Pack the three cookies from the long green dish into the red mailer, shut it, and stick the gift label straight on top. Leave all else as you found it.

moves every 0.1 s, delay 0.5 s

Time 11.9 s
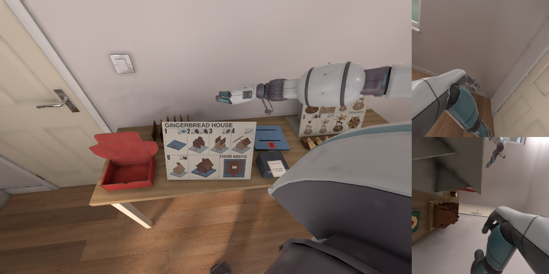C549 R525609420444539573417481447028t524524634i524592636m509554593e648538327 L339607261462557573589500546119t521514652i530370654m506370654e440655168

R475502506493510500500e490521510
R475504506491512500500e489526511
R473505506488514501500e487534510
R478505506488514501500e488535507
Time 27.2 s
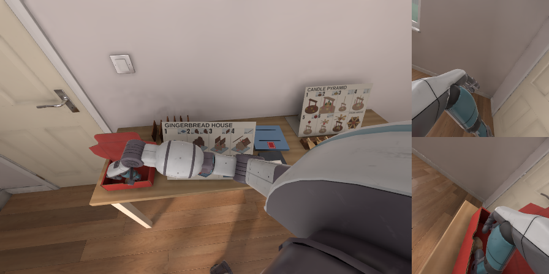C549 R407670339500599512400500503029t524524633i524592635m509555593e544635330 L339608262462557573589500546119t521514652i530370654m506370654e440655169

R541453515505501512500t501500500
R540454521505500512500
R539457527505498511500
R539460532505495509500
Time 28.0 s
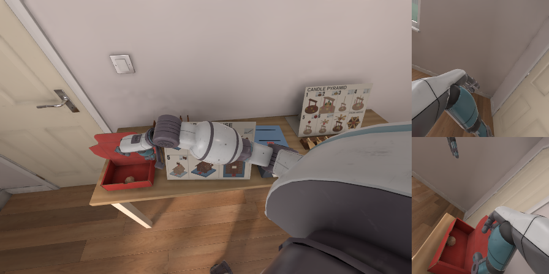C549 R433629345474594523404472506035t523520640i523596641m509555593e578627336 L339608262462557573589500546119t521514652i530370654m506370654e440655168

R539492552507488495500
R540502552507488494500
R540513550506489493500
R540521547506490492500
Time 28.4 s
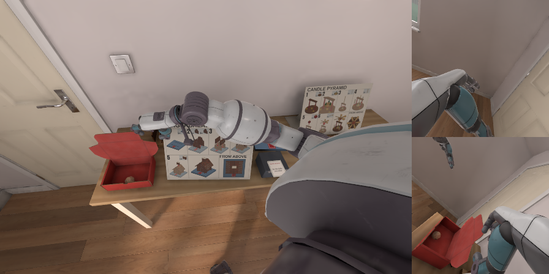C549 R449613360464589529407464495035t523520640i523596641m509555593e601609342 L339607262462557573589500546119t521514652i530370654m506370654e440655168

R539528542506491492500
R539534538506493493500
R539539533505494493500
R538544529504495494500
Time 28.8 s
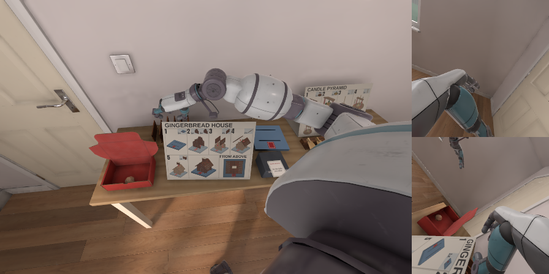C549 R466609381464588532408471475035t523520640i523596641m509555593e617587346 L339608262462557573589500546119t521514652i530370654m506370654e440655169

R537546526504496495500
R537548523504496495500
R537548520504497495500
R536550517503498496500
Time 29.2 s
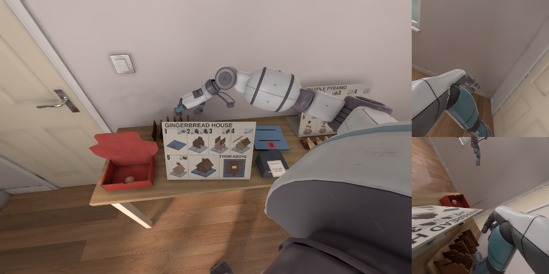C549 R483620399469588535410483461035t523520640i523596641m509555593e623581344 L339608261462557573589500546119t521514652i530370654m506370654e440655168

R535549514502498497500
R532548512502498497500
R527540509502499497500
R520529506
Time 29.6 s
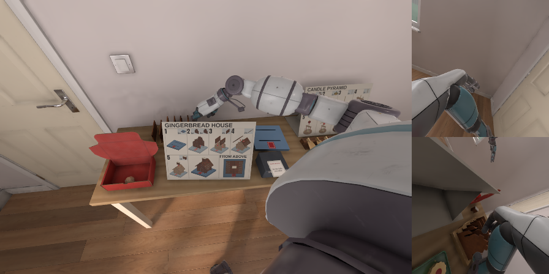C549 R499639410472588538412492453035t523520640i523596641m509555593e626582341 L339608262462557573589500546119t521514652i530370654m506370654e440655168

R512516504501500499500
R505508501
R500502500500500499500
hold
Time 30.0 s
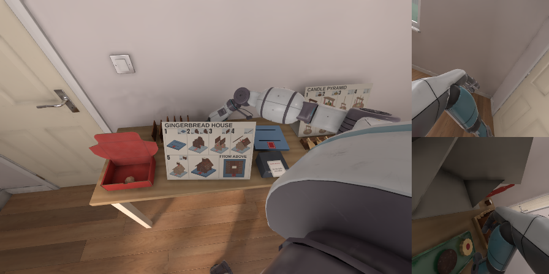C549 R514660417475588540413497450035t523520640i523596641m509555593e627587337 L339608262462557573589500546119t521514652i530370654m506370654e440655169

hold
R506505503
R512510507e500501500
R511514506
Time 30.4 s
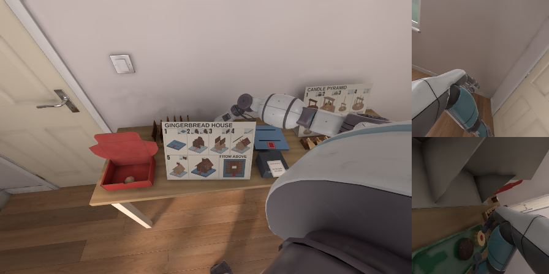C549 R520669419476588541414499449035t523520640i523596641m509555593e627589335 L339608262462557573589500546119t521514652i530370654m506370654e440655169

R506514504
R502513502
R501510501t500501497i500498497
R500507500t500501499i500499500
